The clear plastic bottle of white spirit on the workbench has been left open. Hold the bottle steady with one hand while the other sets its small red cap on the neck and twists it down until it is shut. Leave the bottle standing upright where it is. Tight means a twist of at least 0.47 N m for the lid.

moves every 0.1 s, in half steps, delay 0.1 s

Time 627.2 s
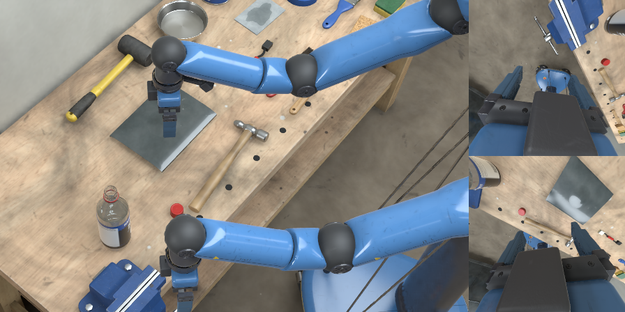C559 R491883511500600500489500599094e567848520 L503881404500600500489500599094e578847413

hold
R507506493499498509500 L496500509499502509500
R514518483498492520500 L489502526498506523500
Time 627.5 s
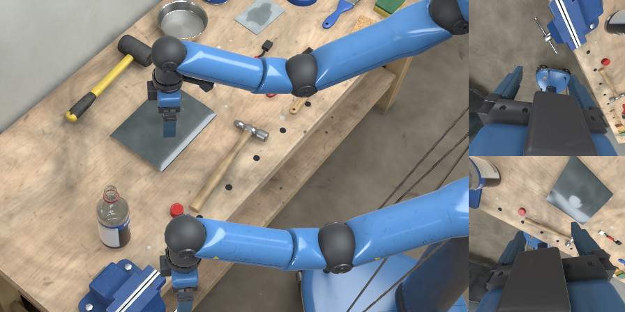C559 R491883511499600500488500599094e567848520 L503881404499600500489500599094e578847413

R527530473496486534500 L483504544498510538500
R537538462492484546500 L477502560498514550500
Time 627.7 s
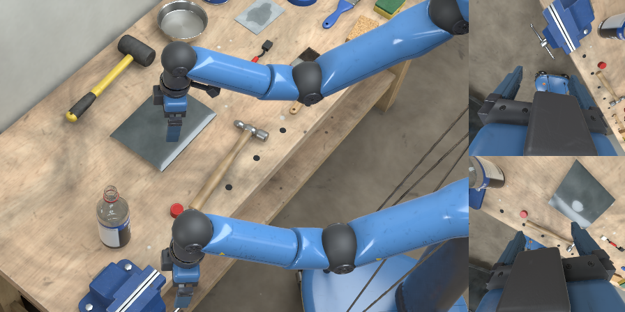C559 R493886508489599498484500599094e571854519 L501881408488599499492500600094e581851414

R544542455488482551500 L475500570498516558500
R544540452487480552500 L475498573499516560500
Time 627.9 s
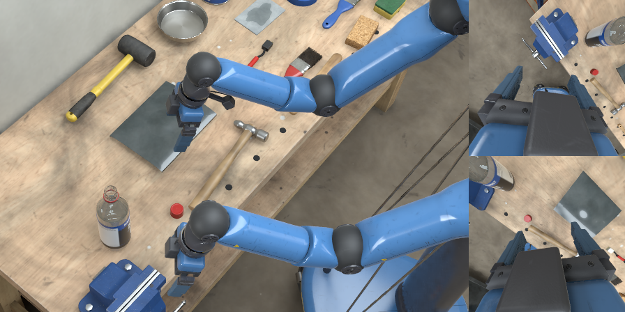C559 R497890504471596493478500598094e582865519 L498882415468595500498499600094e587858418

R542540451486480551500 L473498572503518561500
R542540451483480552500 L472498574506518561500
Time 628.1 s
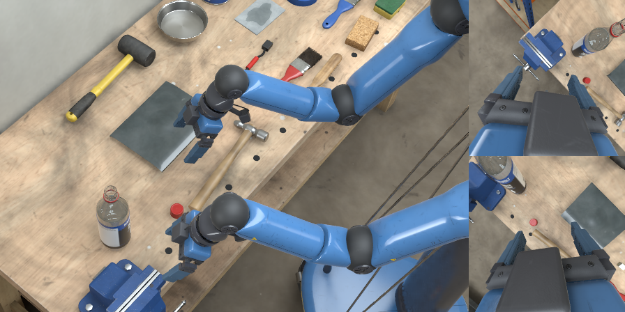C559 R502894499454588486470500596094e597875520 L495881423447585502504500600094e595866421

R540536455484482547500 L475496566505514555500
R534528463485486538500 L481496555506512546500
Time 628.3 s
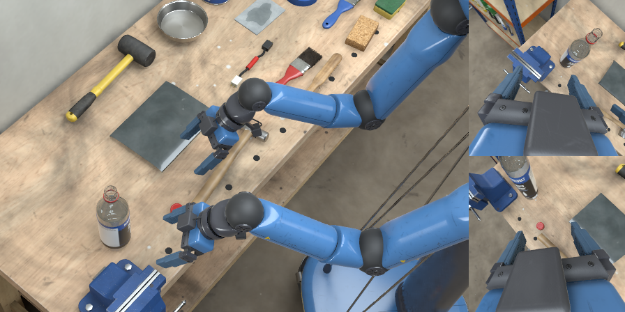C559 R507899494440576476463500593094e612882522 L492881431430571508511500599094e604872423

R525522471486488530500 L487498542506510536500
R518516481491492520500 L491500530504508525500
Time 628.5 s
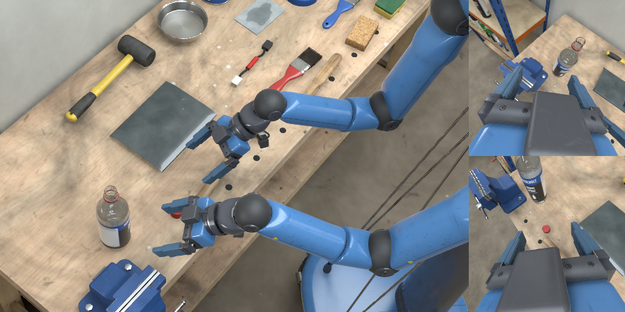C559 R510902490432566469459500591094e623885524 L490880437420558512515500599094e610876424

R511510488495496511500 L493500517502504514500
L495500507501502506500
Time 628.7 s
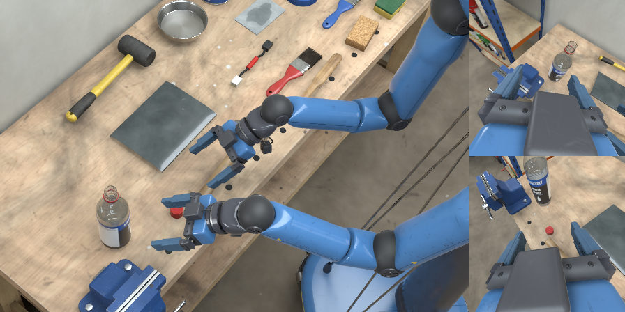C559 R512903488428561466457500590094e629886526 L489880440416552515517500598094e613877425

hold
R500500500
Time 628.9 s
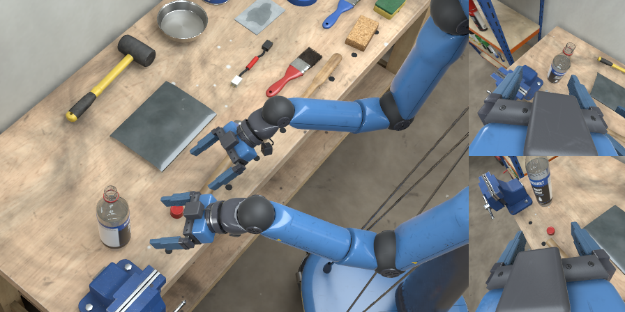C559 R512903488428560465456500590094e631886526 L489880440415550515518500598094e614878425

hold
R502504501 L501504498
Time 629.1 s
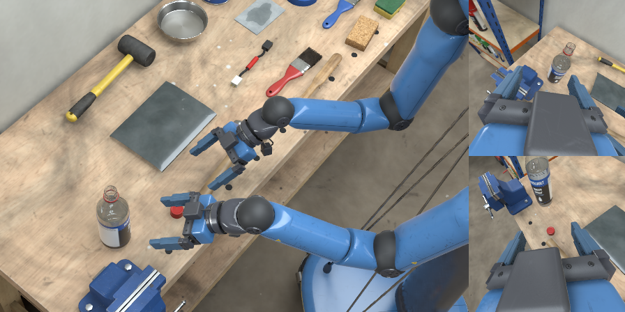C559 R512903488428560465456500590094e630886526 L489880440415550515518500598094e614878425

R502516501e502516501 L501516498e500516500
R500530500e500534500 L500532500e500534500
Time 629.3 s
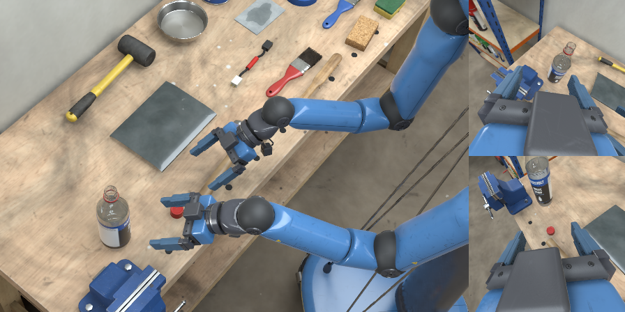C559 R512904488428560465456500590094e631886526 L489881440415550515518500598094e614878425

R500544500e502542501 L500544500e500542500
R498548499e503540500 L499548502e503542500
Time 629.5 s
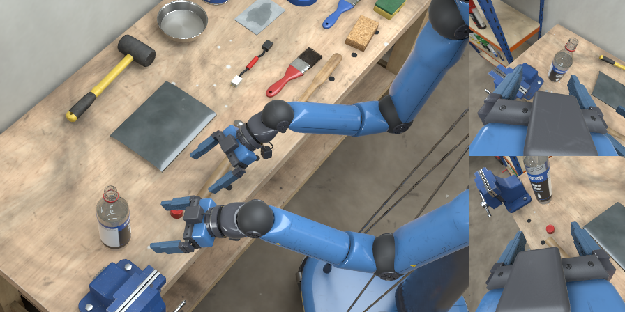C559 R513908488428560465456500590094e631890526 L489885440415551515518500598094e614881425

R500548500e503540500 L500548500e503540500
R500540500e502540501 L500540500e500540500
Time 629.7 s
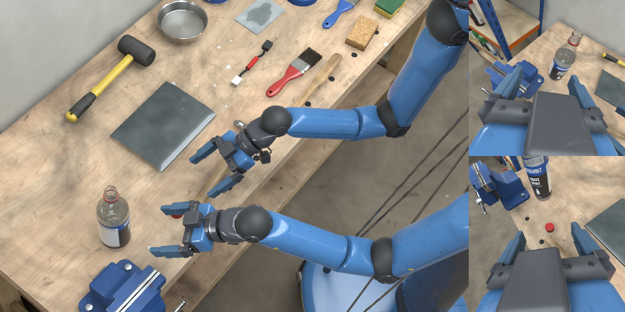C559 R512914488428560465456500590094e631894526 L489891440415551515518500598094e614886425

R502538501e502540501 L502536501e500540500
R502538501e502540501 L502536501e500540500
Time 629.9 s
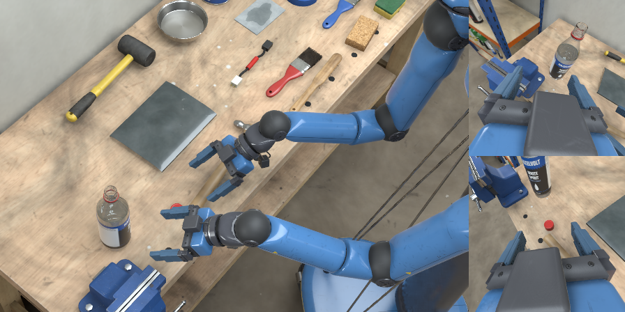C559 R512919488428560465456500590094e631899526 L489896440415551515518500598094e614890425

R500538500e500540500 L500538500e500540500
R500536500e500540500 L500536500e498540499
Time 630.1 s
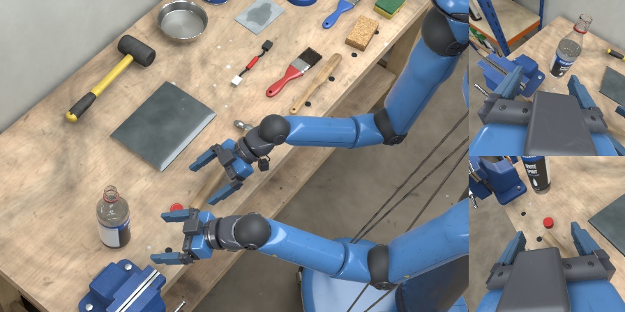C559 R513923488428560465456500590094e631903526 L489900440415551515518500598094e614895425

R500528500e498540499 L500528500e497538500
R500514500e498528499 L500514500e496526499
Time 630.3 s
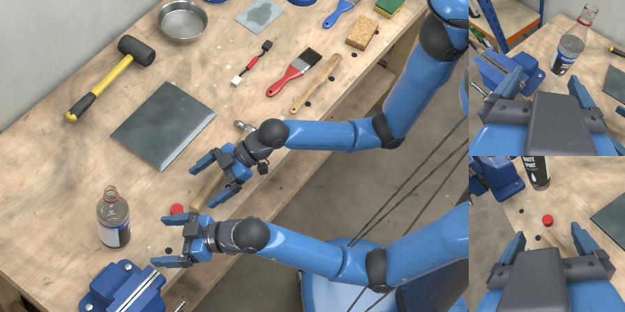C559 R512927488428560465456500590094e631908526 L489904440415551515518500598094e614899425

hold
hold
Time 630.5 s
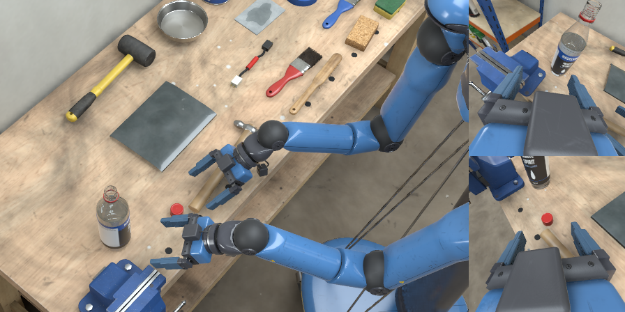C559 R512928488428560465456500590094e631911526 L489905440415550515518500598094e614903425

hold
hold
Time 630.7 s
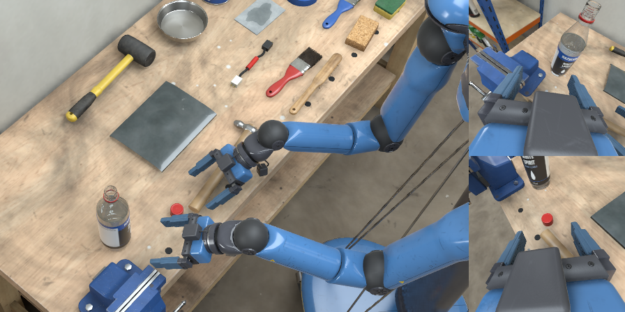C559 R512928488428560465456500590094e630911526 L489905440415550515518500598094e613903425

R487512494499500502460
R472524485499500502460
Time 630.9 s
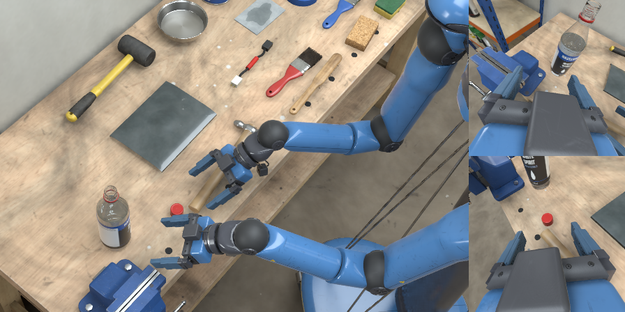C559 R512928488428560465456500590094e630911526 L489905440415550515518500598094e614903425

R458534480500500500460
R450540477
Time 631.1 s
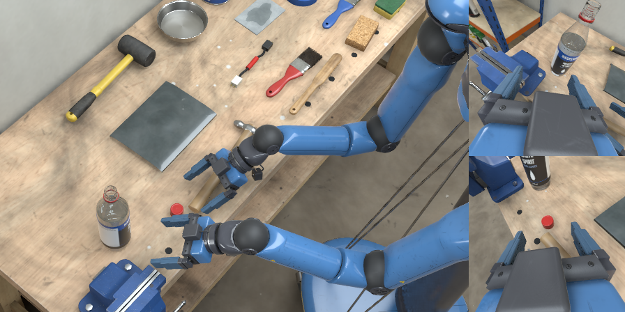C559 R508932486428559465456500590094e628911525 L489905440415550515518500598094e614903425

R455536478
R466530483502500501467
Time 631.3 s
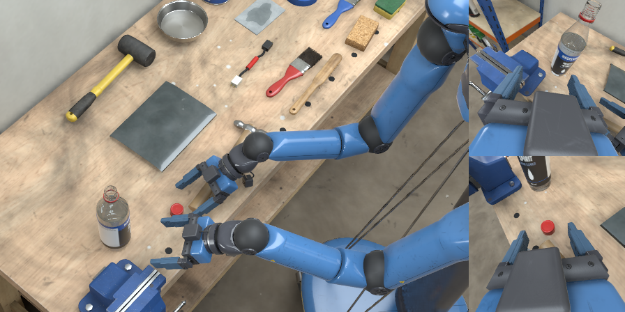C559 R502936483428560465456500590074e623910524 L489905440415551515518500598094e614903425

R474522489
R480516491
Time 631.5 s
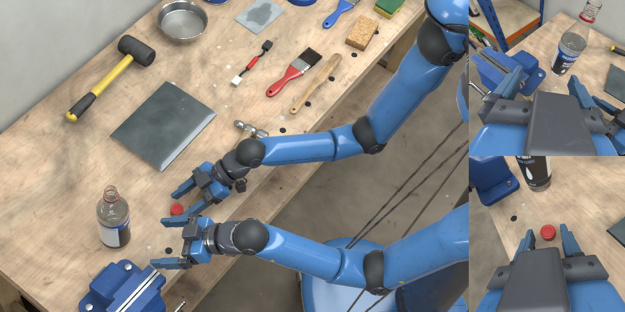C559 R499940481428559465456499590048e619909523 L489905440415551515518500598094e614903425

R487510494
R491508496
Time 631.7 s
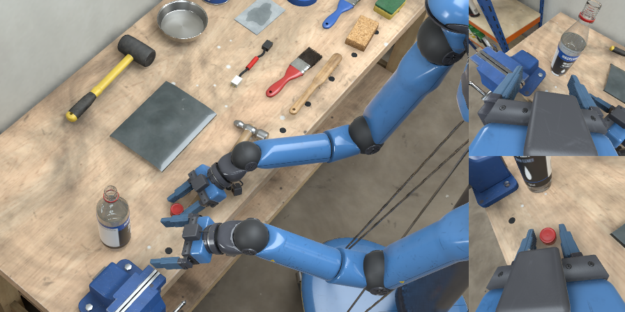C559 R497941480427559465456499590048e617908522 L489905440415551515518500598094e614903425

hold
hold
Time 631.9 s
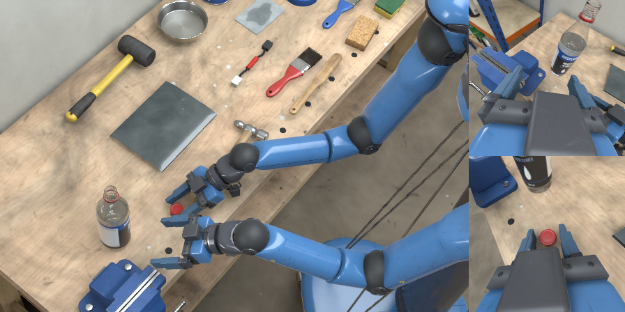C559 R496942480427559465456499590048e616908521 L489905440415551515518500598094e614903425

R503498500500500500460
R503500500500500500460
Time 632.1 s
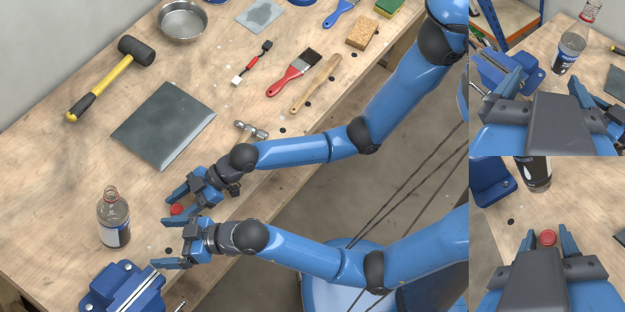C559 R496942480427559465456499590048e615908521 L489905440415551515518500598094e614903425

R500500500500500500460
hold
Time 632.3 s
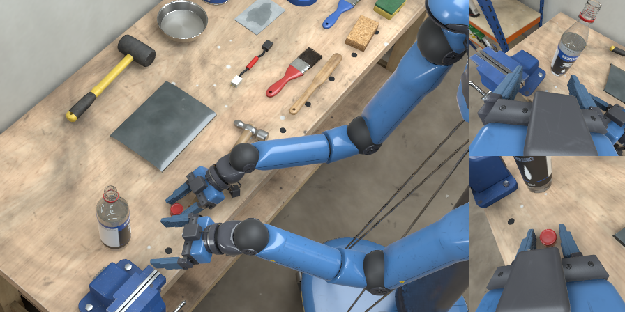C559 R496942480427559465456499590048e616908521 L489905440415551515518500598094e614903425

hold
R500500500500500500466
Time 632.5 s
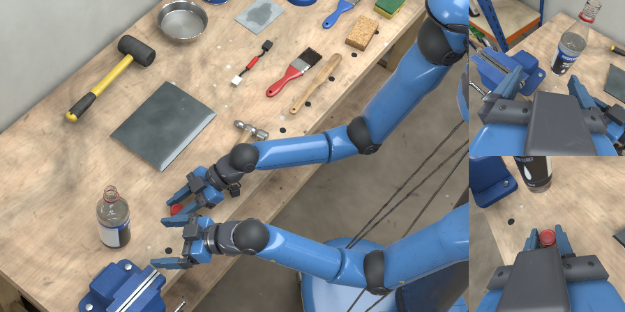C559 R496942480427559465456499590034e615908521 L489905440415551515518500598094e614903425

hold
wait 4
R500476500
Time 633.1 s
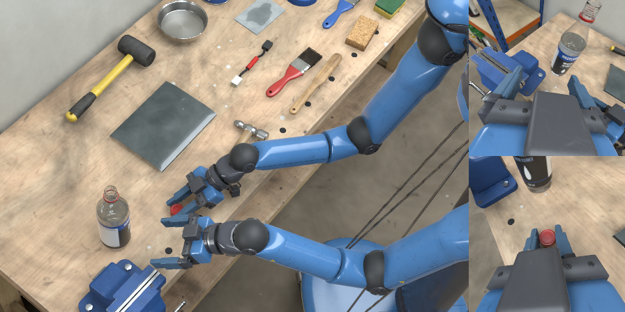C559 R496942480427559465456499590034e615908521 L489905440415551515518500598094e614903425

R500450500500498500500
R493426495500492500500
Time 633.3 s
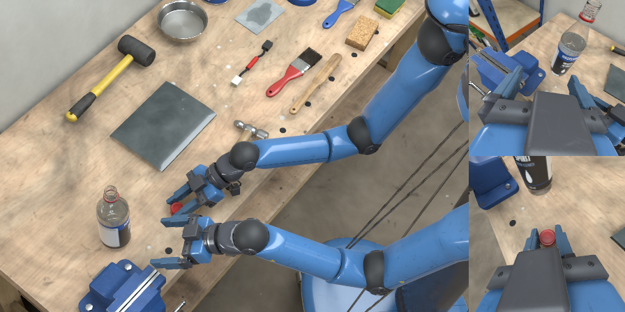C559 R496938480427559465456499590034e615908521 L489905440415551515518500598094e614903425

R484412491500486500500
R473408486498480499500
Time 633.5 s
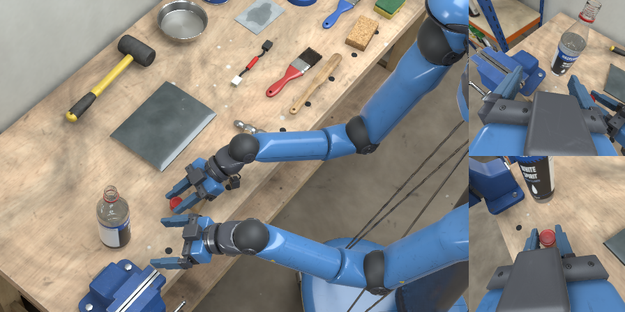C559 R495929479429559462453499588034e614907521 L489905440415550515518500598094e614903425

R466412483498474499500
R461412482500470500500
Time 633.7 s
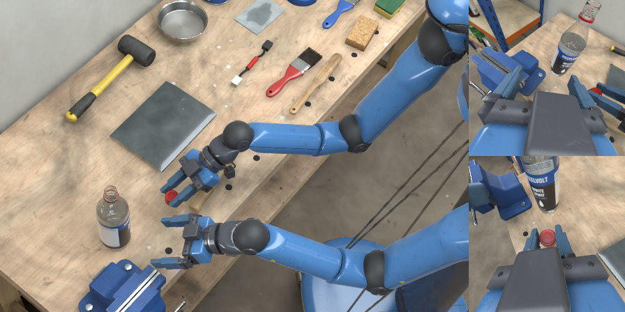C559 R492919477433559456445500584034e608905521 L489905440415550515518500598094e614903425

R463412483500470500500
R464412482500470500500
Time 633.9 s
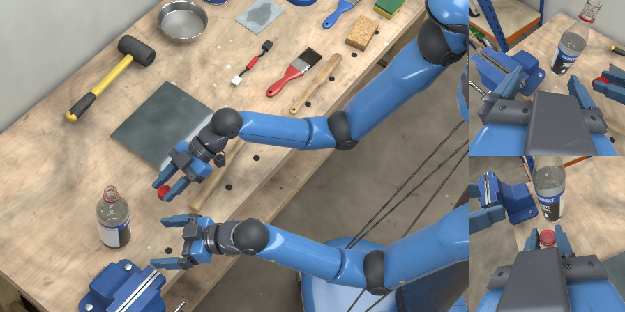C559 R487910475438559449436500577034e600902520 L489905440415551515518500598094e614903425

R464412482500470500500 L499500502
R462414481500468500500 L491500516
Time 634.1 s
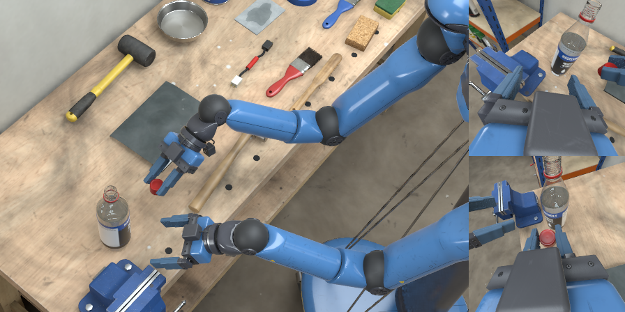C559 R483900473444559442428500569034e591897520 L489905440415551515518500598094e614903425

R460416481500468500500 L484502533
R452426481500468500500 L474512550500502500500
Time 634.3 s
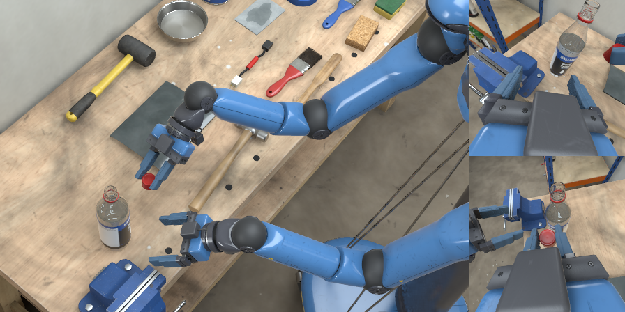C559 R479890471452559435419500559034e582890519 L487905442415550515518500598094e613902425

R447438477500468500500 L465520559500504500500
R448458480500472500500 L470526552
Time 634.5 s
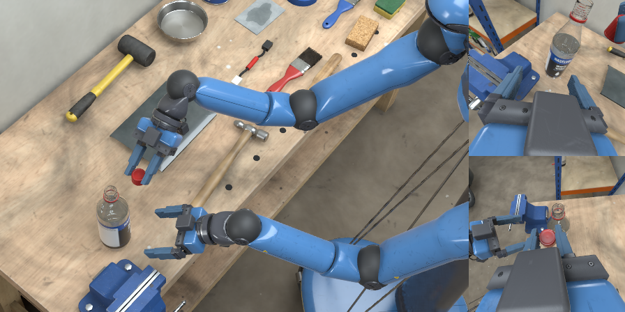C559 R473883468461559430413500549034e572880519 L484907448415551516519500598094e610901427

R454476482500478500500 L478524541
R465488487500484500500 L486520530500502500500
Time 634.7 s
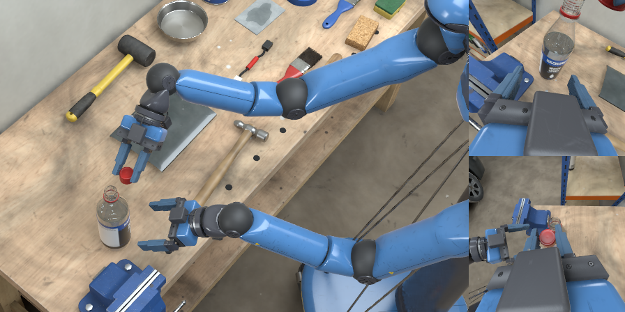C559 R468879466469559426408500539034e564869519 L481910454416551517520500598094e607899429

R477494491502490501500 L493514520
R489498495 L499506509
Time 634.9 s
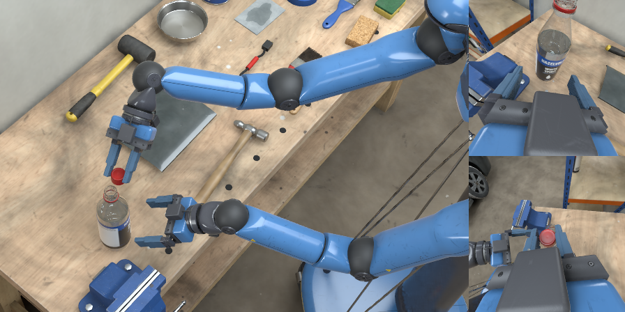C559 R464878465473559424406500534034e559859518 L479913457416551517520500598094e606898431

hold
hold
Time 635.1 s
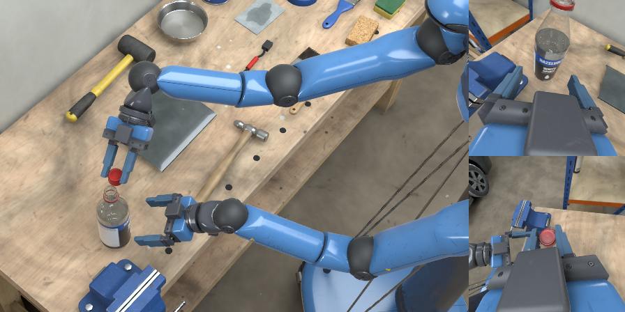C559 R463878464473560424406499533034e557856518 L479913457416551517520500598094e605898431

hold
L483508503
